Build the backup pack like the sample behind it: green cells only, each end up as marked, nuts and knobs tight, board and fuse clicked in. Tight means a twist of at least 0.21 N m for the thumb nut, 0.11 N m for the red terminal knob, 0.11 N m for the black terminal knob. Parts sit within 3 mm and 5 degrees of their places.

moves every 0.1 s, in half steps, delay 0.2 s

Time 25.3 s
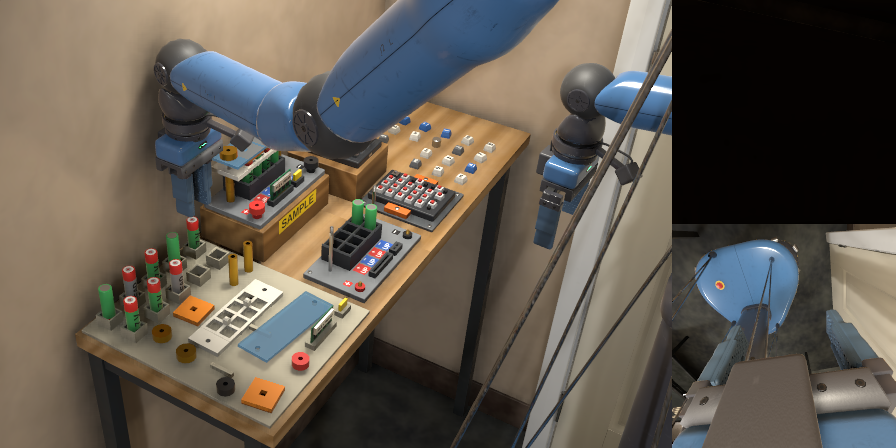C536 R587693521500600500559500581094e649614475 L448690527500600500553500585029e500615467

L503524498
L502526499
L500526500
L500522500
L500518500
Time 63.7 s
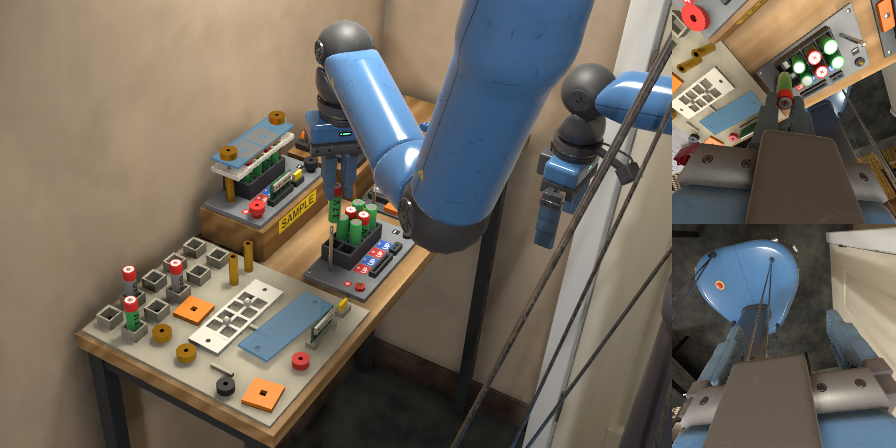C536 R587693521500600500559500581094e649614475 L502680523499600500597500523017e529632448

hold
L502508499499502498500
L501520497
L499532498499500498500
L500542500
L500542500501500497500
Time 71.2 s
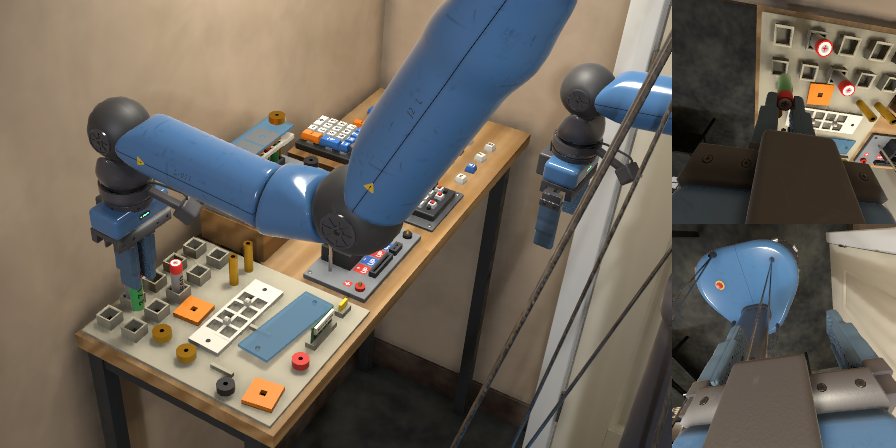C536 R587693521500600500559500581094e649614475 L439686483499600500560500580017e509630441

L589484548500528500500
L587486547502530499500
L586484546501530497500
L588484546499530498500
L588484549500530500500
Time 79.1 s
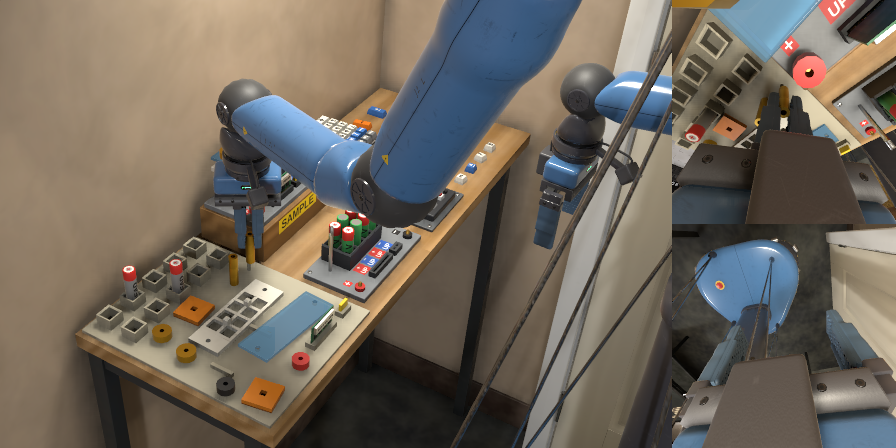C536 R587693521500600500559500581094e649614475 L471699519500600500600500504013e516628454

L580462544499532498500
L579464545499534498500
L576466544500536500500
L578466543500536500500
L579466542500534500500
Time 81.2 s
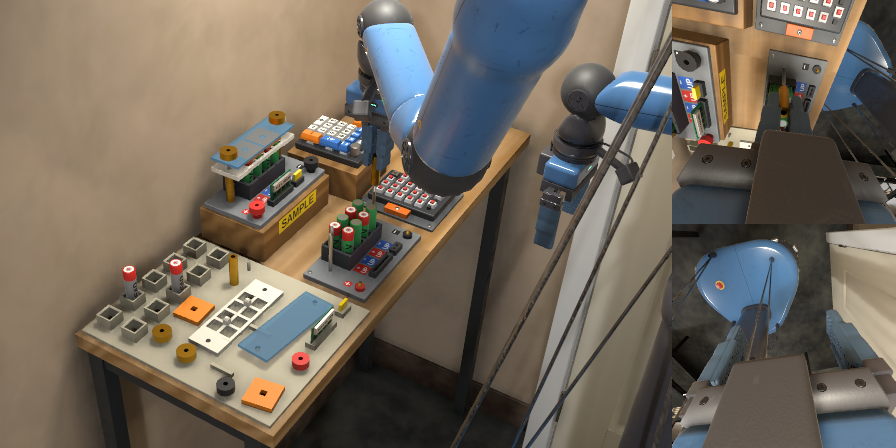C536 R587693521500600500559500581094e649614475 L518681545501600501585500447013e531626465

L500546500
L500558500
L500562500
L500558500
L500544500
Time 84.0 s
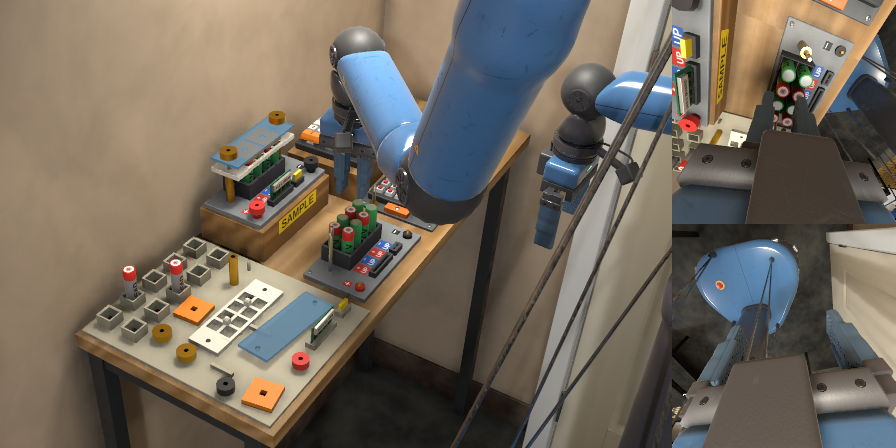C536 R587693521500600500559500581094e649614475 L507687533501600502593500464024e528630456

L434504452498466501500
L431504456498466501500
L426504459498466501500
L416502462499466503500
L414504466498468501500
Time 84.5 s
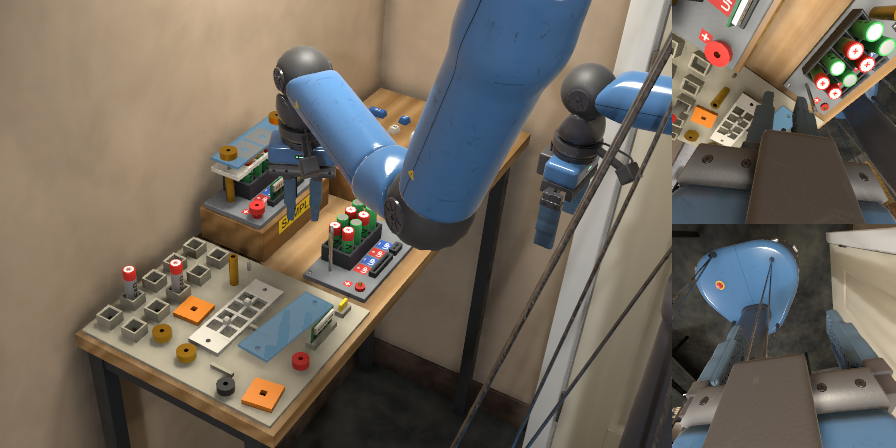C536 R587693521500600500559500581094e649614475 L488688519501600501600499496024e524632448

L421508471498476501500
L434512478501484502500
L460516486501492502500
L484518493
L496510498
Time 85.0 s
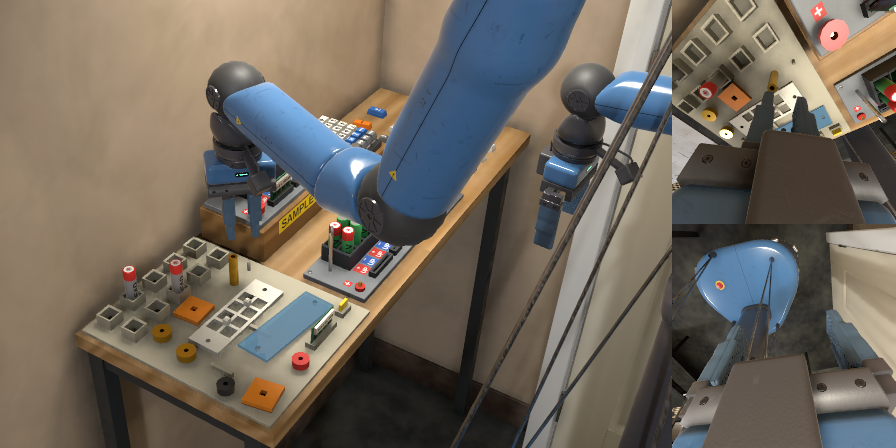C536 R587693521500600500559500581094e649614475 L465691510500600500597499522024e516630449

hold
L501500502
hold
hold
L500508500
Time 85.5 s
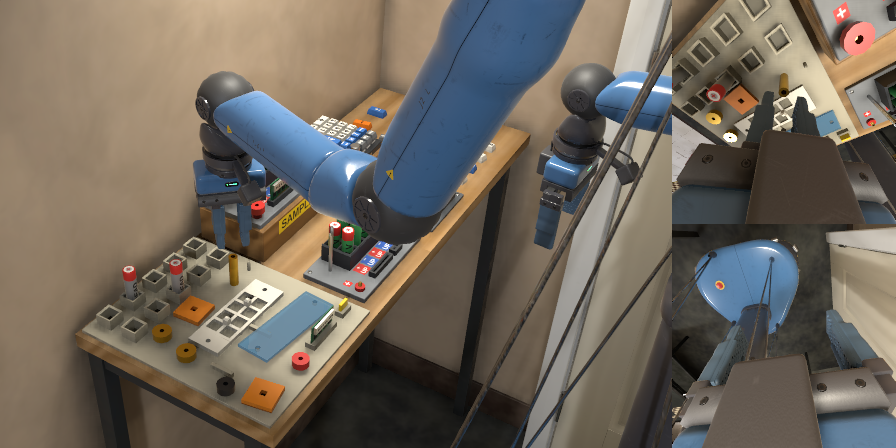C536 R587693521500600500559500581094e649614475 L464693510500600500597500522024e516630449

L500516500
L500522500
L500528500
L500530500
L500528500
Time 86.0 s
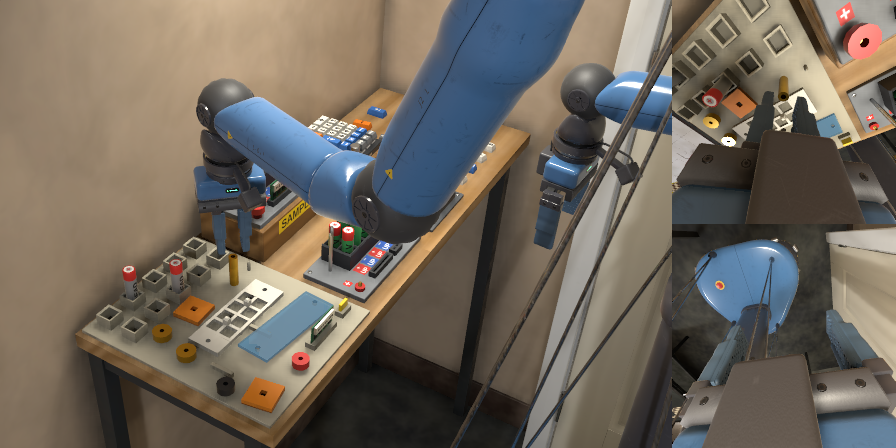C536 R587693521500600500559500581094e649614475 L464697510500600500597500522024e516630449

L500524500
L500518500
L500510500
hold
hold
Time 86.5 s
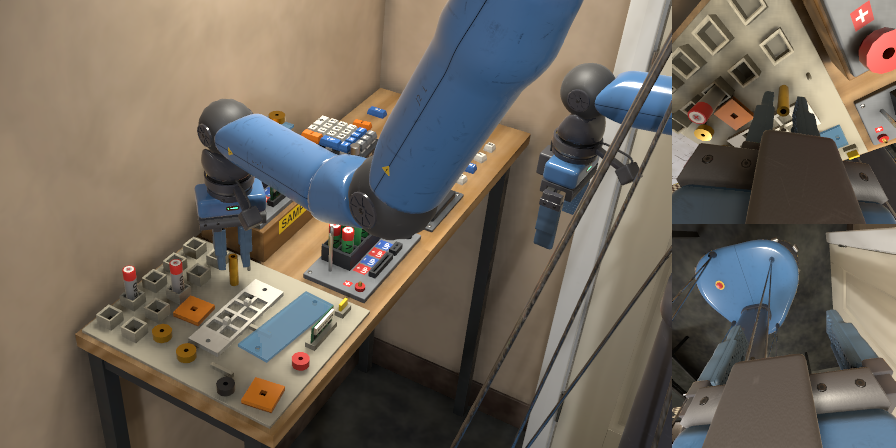C536 R587693521500600500559500581094e649614475 L464704510500600500597500522024e515629450

L500498500500500500485
hold
hold
hold
hold
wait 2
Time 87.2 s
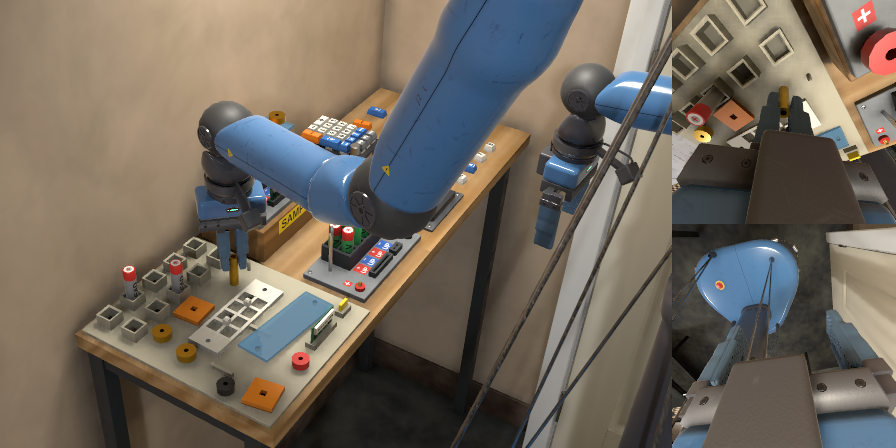C536 R587693521500600500559500581094e649614475 L464704510500600500597500522013e515629450

hold
L500488500
L503474501
L518460504499510498500
L535452505499522498500
L546454508500530500500
L552460510500536500500
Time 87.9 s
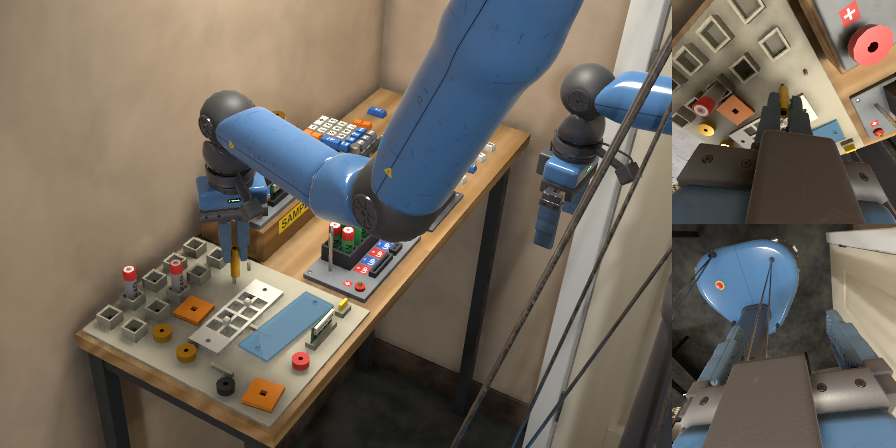C536 R587693521500600500559500581094e649614475 L467697510500600500599500517013e518630448

L550466511500538500500
L547472510500538500500
L546474508499538498500
L546472508499538498500
L550470511500538500500
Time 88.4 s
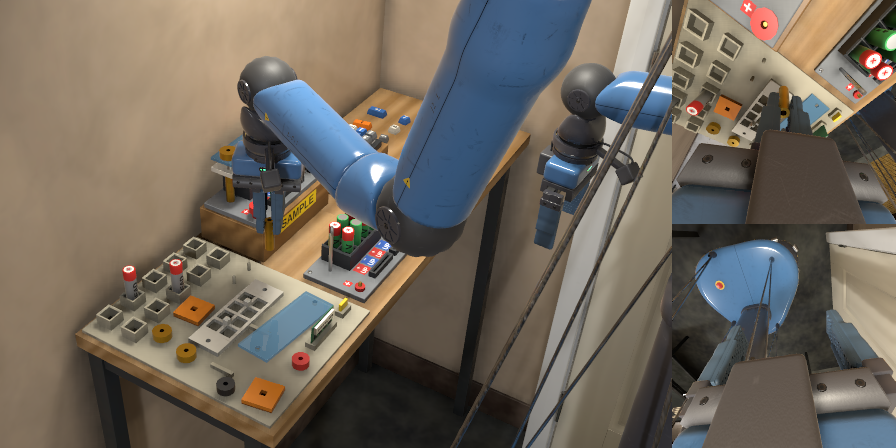C536 R587693521500600500559500581094e649614475 L480687513500600500598500482013e524632446

L553470512500536500500
L557468511500532500500
L559472510501526497500
L546484508501514497500
L529494507500504500500
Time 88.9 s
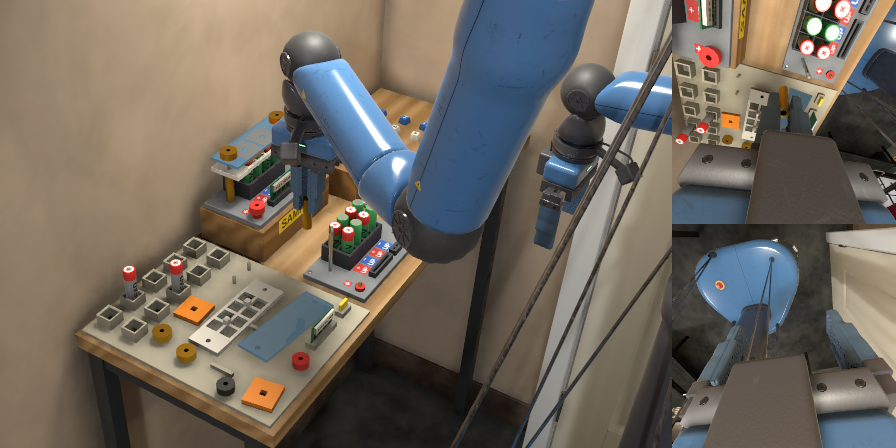C536 R587693521500600500559500581094e649614475 L495679516500600500587500451013e528633444

L514500504
hold
hold
hold
L500508500
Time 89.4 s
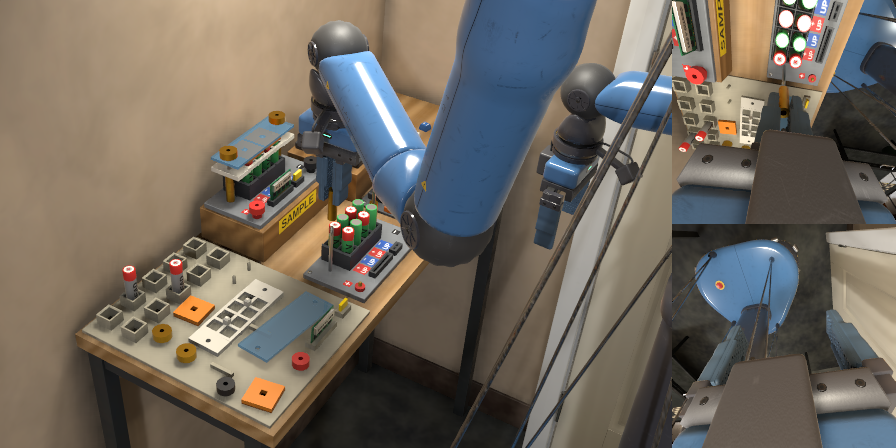C536 R587693521500600500559500581094e649614475 L500678517500600500585500447013e529634444

L500518500
L500522500
L501520502
L500524500
L500530500
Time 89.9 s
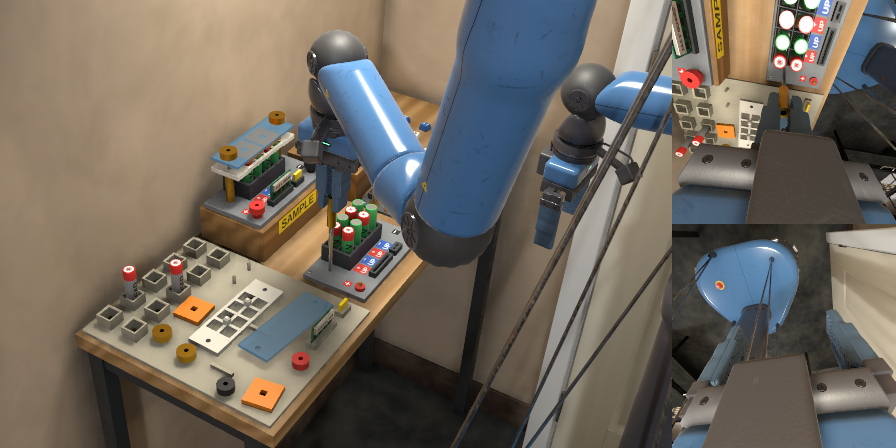C536 R587693521500600500559500581094e649614475 L501682517500600500585500447013e530634444

L500544500
L499562498
L500564500
L500560500502500499500
L500544500
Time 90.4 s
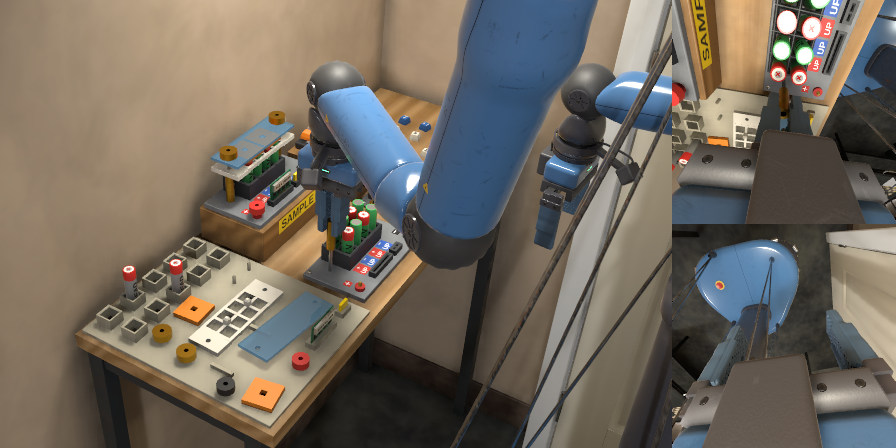C536 R587693521500600500559500581094e649614475 L500696517500600500585500447013e530634443

L500526500500500500500
L500512500
hold
hold
hold
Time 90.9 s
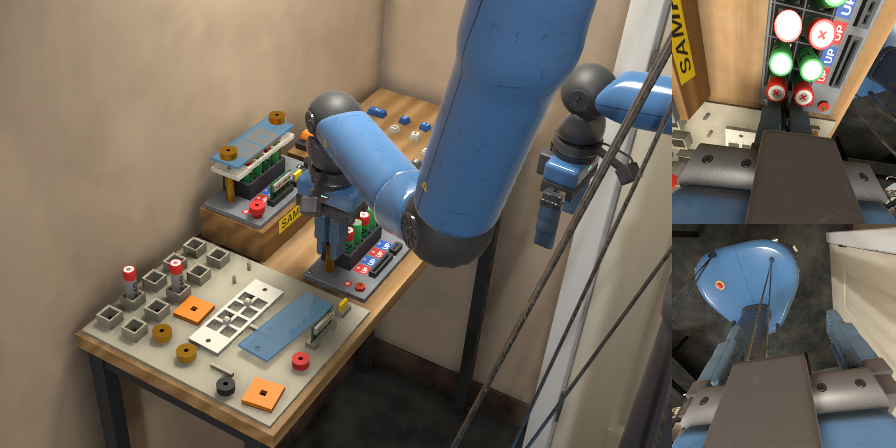C536 R587693521500600500559500581094e649614475 L500703517501600500585499447013e529634443

hold
L500500500500500500510
L500500500500500500506
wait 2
L500492500
L500480500
L500462500
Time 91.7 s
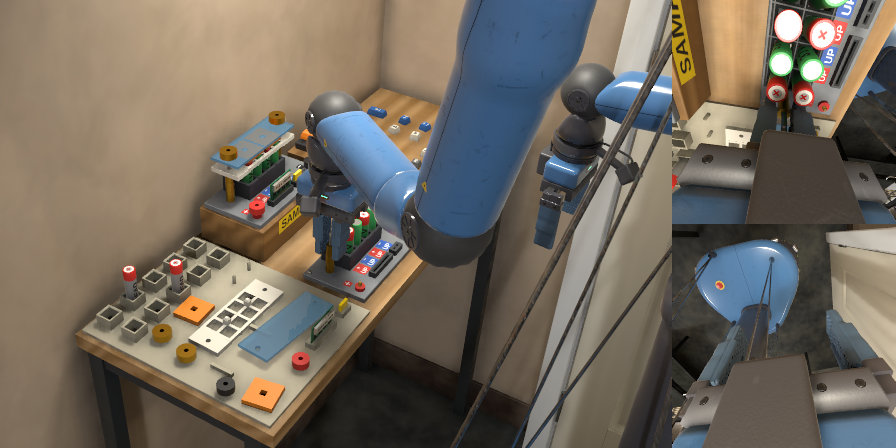C536 R587693521500600500559500581094e649614475 L500702517501600500585499447019e529634443

L500442500
L490442483500488500514
L471464450500466500500
L461490428499448498500
L458504423497438499500
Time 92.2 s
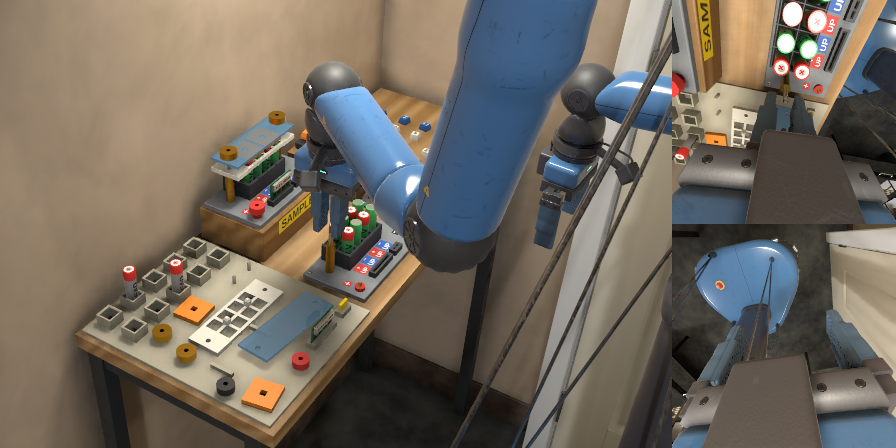C536 R587693521500600500559500581094e649614475 L497690512501600501591500458019e530635439

L458512427498434501500
L461514432498432501500
L465512439498432501500
L466510441498432501500
L466512441498432501500
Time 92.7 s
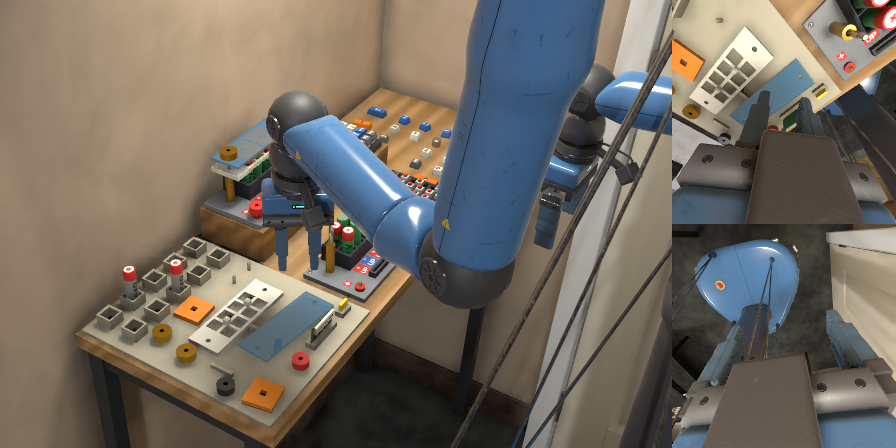C536 R587693521500600500559500581094e649614475 L487693493501600500598499520033e534636429

L466512441500432500500
L465512439500432500500
L464512437498434501500
L461512432498434501500
L458514427498434501500
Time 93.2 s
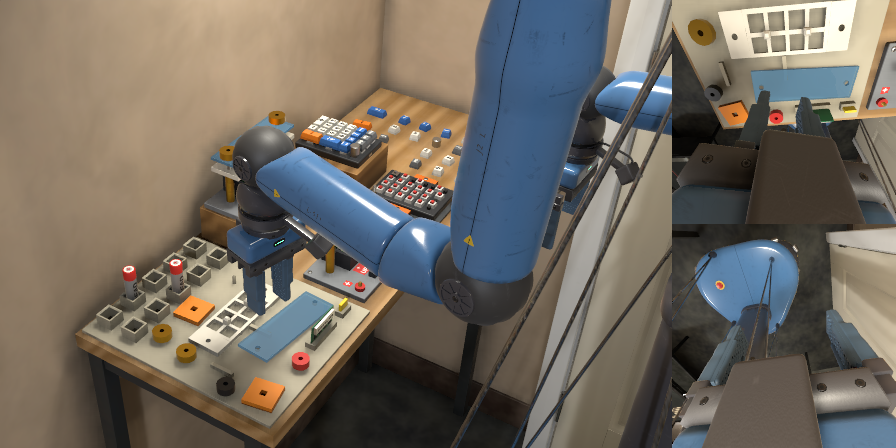C536 R587693521500600500559500581094e649614475 L477696476501600500565499576033e537636424

L458516427499442503500
L461518432499458503500
L469518446498476501500
L480518465
L490512483
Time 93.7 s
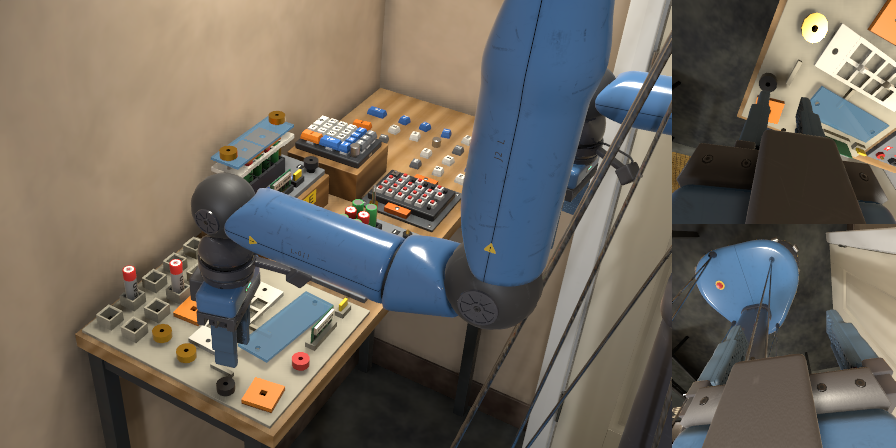C536 R587693521500600500559500581094e649614475 L466701457500600500524500597033e538636423

L497506495500500500500
hold
hold
L500508500
L502518499
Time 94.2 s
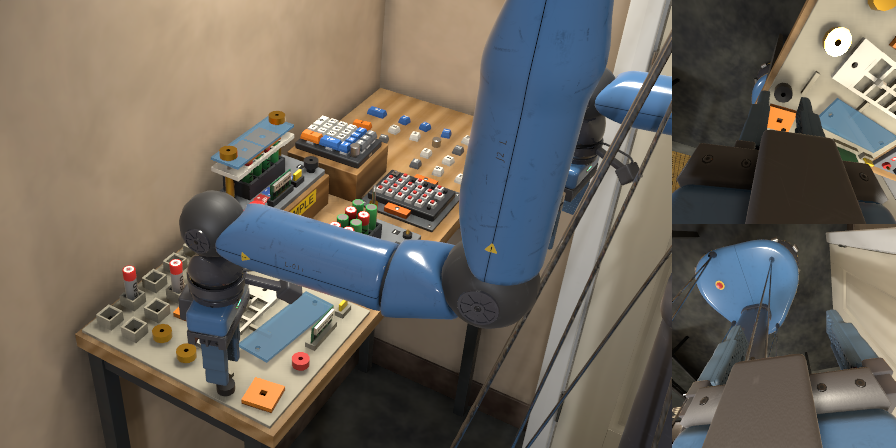C536 R587693521500600500559500581094e649614475 L465703455500600500524500597033e538636423

L503526498
L503528501
L501526502
L500520500
L500512500
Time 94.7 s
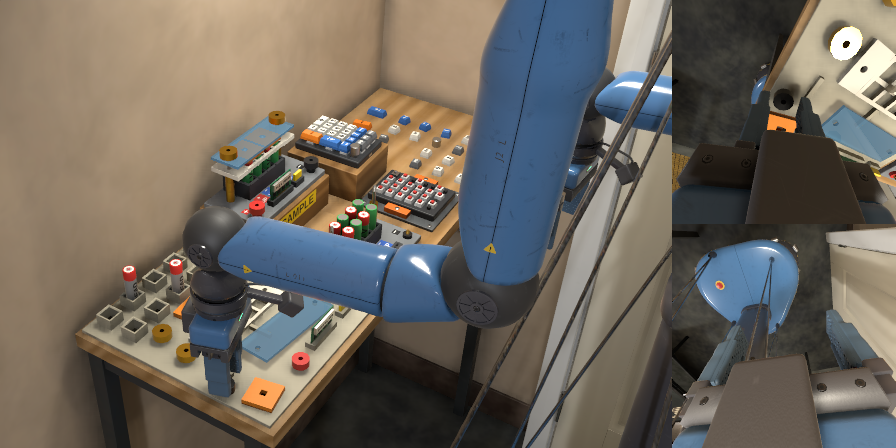C536 R587693521500600500559500581094e649614475 L466709455500600500524500597033e537636423

hold
hold
L502498499500500500487
hold
hold
hold
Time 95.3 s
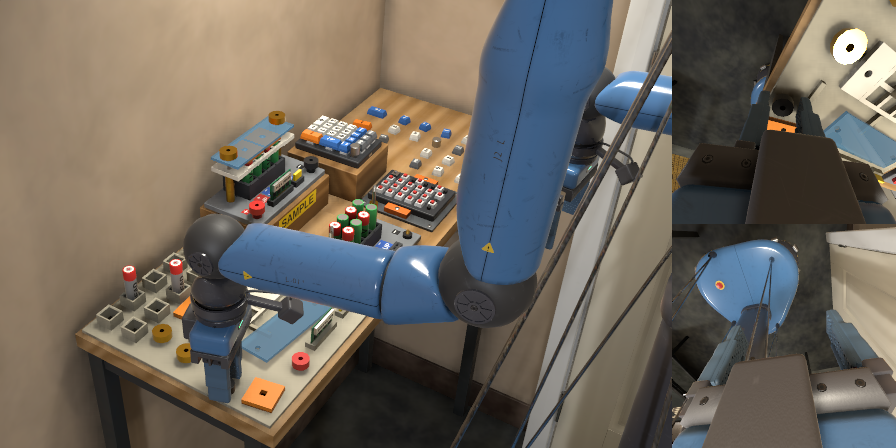C536 R587693521500600500559500581094e649614475 L466711455500600500524500597033e537636423

hold
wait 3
L500488500500498500500
L500472500
L504452507500494500500
L512438516500488500500
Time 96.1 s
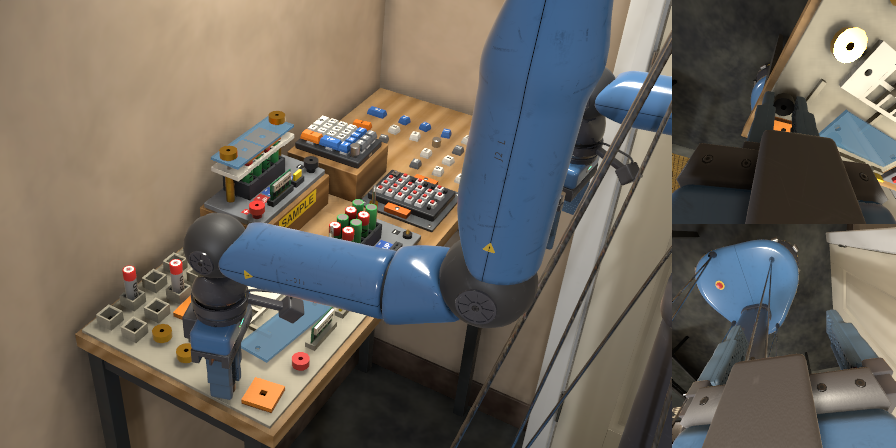C536 R587693521500600500559500581094e649614475 L466710455500600500523500597023e538636423

L530438536500480500500
L546446557500476500500
L556466570500472500500
L561486578499468498500
L563498582501466497500
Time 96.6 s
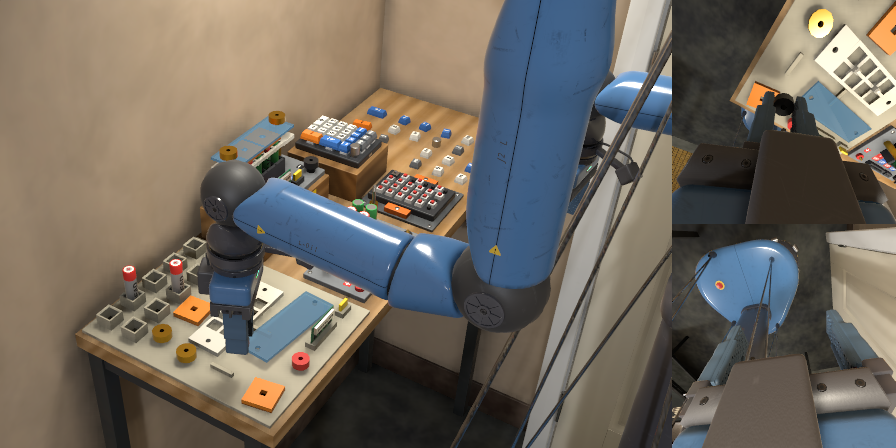C536 R587693521500600500559500581094e649614475 L473694464499600500507500600023e541636421

L562500580502466499500
L561502578502466499500
L560502577502464499500
L560500577502464499500
L560500577502464499500
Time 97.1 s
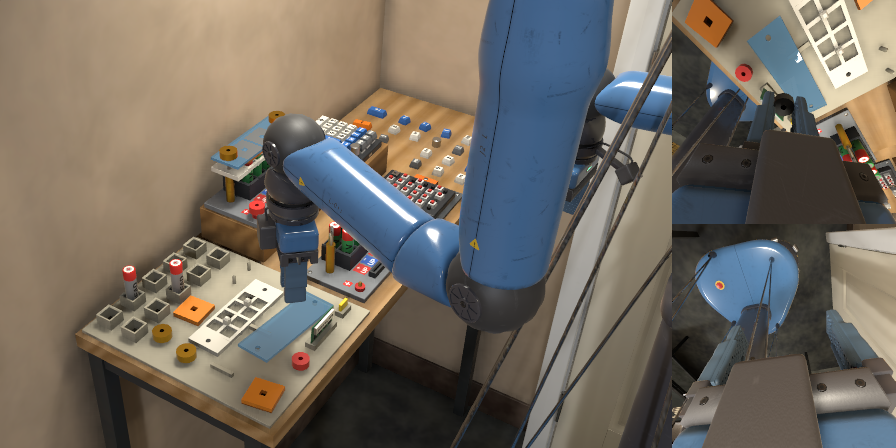C536 R587693521500600500559500581094e649614475 L490693486500600499474501597023e538636423

L560502577500464500500
L561502578500464500500
L562500580502464499500
L563500582502466499500
L563500582502468499500
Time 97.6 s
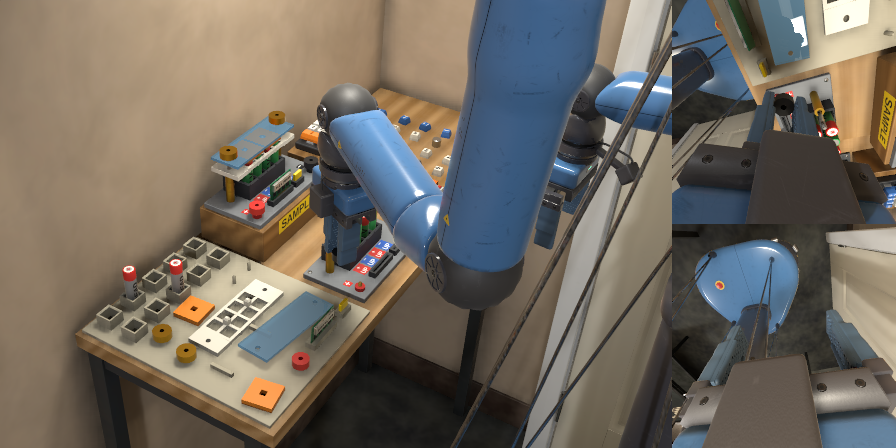C536 R587693521500600500559500581094e649614475 L507693507499600499443500582023e534636434

L563500582502470499500
L564502581502474499500
L562506577499478498500
L552518567500484500500
L541528552502490499500
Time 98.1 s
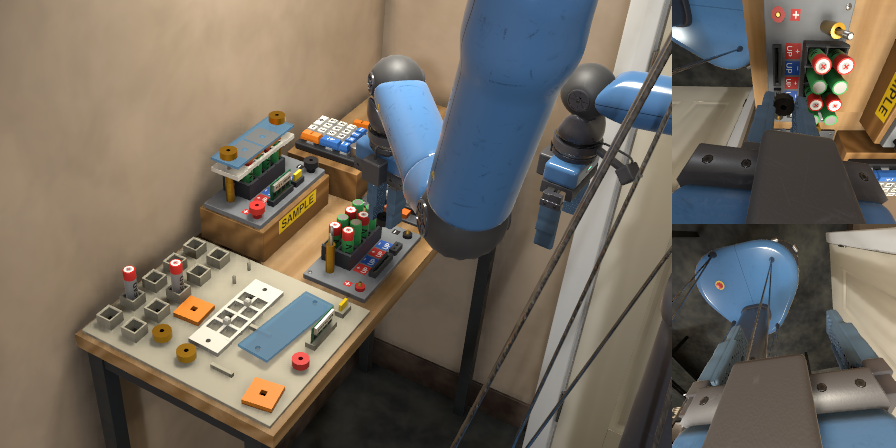C536 R587693521500600500559500581094e649614475 L524694529500600500422500563023e534631453

L525530532
L510524513
L501514502
hold
hold
